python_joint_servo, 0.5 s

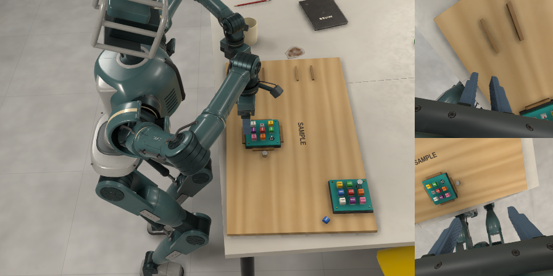R joints 136 45 -107 112 -55 94 -111, 363 -174 324, 0 0 -100, -10 -100 0, 81. L joints 95 75 -100 131 -93 85 -76, 335 288 107, 1 0 -100, 74 -67 0, 22. Torso joints 312. Base. Camera 346 -1206 1450, -7 65 -76, 100 1 -8
right.servo_j([2.368, 0.784, -1.865, 1.959, -0.952, 1.640, -1.933])
right.gripper.move(0.081)
left.servo_j([1.653, 1.312, -1.747, 2.283, -1.625, 1.481, -1.333])
left.gripper.move(0.022)
torso.move(0.312)
base.move(0.000, 0.000, 0.000)

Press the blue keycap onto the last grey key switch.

right.servo_j([2.174, 0.839, -2.046, 1.811, -1.191, 1.479, -1.927])
right.gripper.move(0.028)
left.servo_j([1.660, 1.415, -1.737, 2.316, -1.620, 1.503, -1.404])
